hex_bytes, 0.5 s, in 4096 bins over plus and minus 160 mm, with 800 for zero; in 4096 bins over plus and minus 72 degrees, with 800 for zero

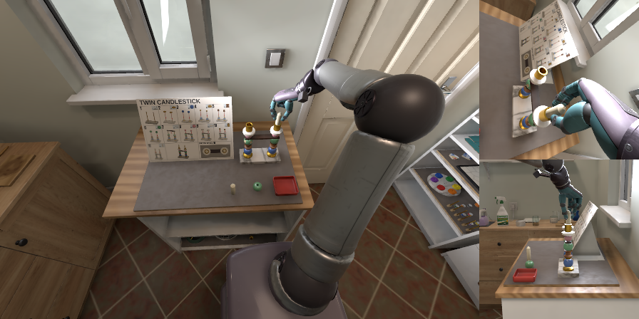R 162 484 602, 0 100 0, -84 0 54, 14, tips 15 33 124, 24 61 125, 6 61 125, -10 40 61, -21 39 55. Base. Head -4 52. Camera 753, 0 78 62, 100 0 0

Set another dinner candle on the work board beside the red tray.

87F73C639800800800FFF8078267F77FC7F48018007F37FD8038097D67F380E7DB800800800800800
